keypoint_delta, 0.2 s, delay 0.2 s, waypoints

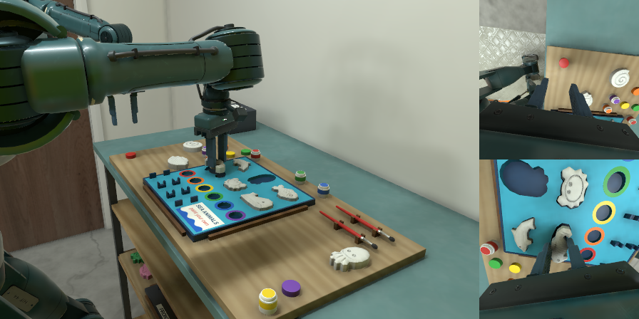R -53 366 904, 0 100 0, -58 0 -82, 30. L -301 296 1008, 0 100 0, 91 0 41, 41. Base. Camera 431, 0 38 93, 100 -1 0

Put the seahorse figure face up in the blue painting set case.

R500504500496500493506500507 L501500499497501501498500500 B500500500
